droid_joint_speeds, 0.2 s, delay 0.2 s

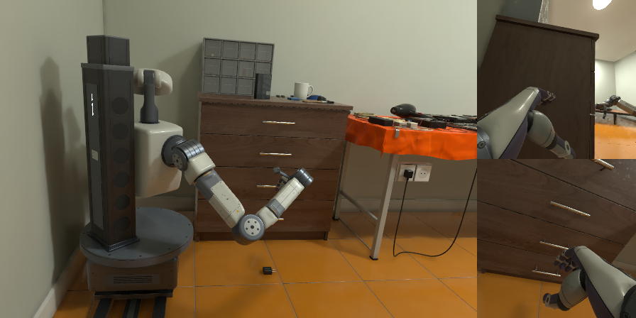R joints 14 45 12 99 92 -80 -24, 512 -336 398, 3 47 -88, 79 53 31, 60, tips 15 9 125, 21 84 125, 4 84 125, -12 85 122, -28 87 109. L joints -4 19 34 110 118 -82 -24, 408 275 450, 9 -95 -31, -69 16 -71, 96, tips 15 12 123, 21 -106 124, 4 -106 125, -13 -107 122, -28 -104 102. Torso joints 120. Base. Camera -658 -1102 921, 73 64 -26, 67 -74 7

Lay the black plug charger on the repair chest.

[-0.35, -0.11, -0.08, -0.08, -0.28, 0.24, -0.73, 0.37, 0.000, 0.000, 0.000, 0.000, 0.000, 0.000, 0.000, 0.000, 0.000, 0.000, 0.000, 0.000, 0.000, 0.000, 0.000, 0.00, 0.00, 0.00, 0.00, 0.00, 0.00, 0.00, 0.00, 0.000, 0.000, 0.000, 0.000, 0.000, 0.000, 0.000, 0.000, 0.000, 0.000, 0.000, 0.000, 0.000, 0.000, 0.000, 0.000, 0.000, 0.000, 0.00]
